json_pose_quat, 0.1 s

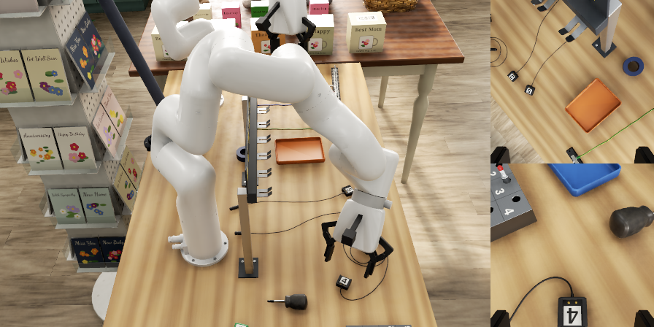R 406 -461 63, -34 -52 -79, -84 55 0, 89. L 321 4 370, -2 -30 -95, -67 71 -21, 89. Camera 190 -1135 1017, 0 74 -67, 100 -5 -6
{"right": {"position": [0.406, -0.461, 0.063], "rotation": [0.288, 0.450, -0.831, 0.156], "gripper": 0.089}, "left": {"position": [0.321, 0.004, 0.370], "rotation": [0.064, 0.353, -0.923, 0.140], "gripper": 0.089}}

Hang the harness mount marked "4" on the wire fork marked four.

{"right": {"position": [0.405, -0.462, 0.061], "rotation": [0.287, 0.450, -0.831, 0.156]}, "left": {"rotation": [0.064, 0.352, -0.923, 0.140]}}
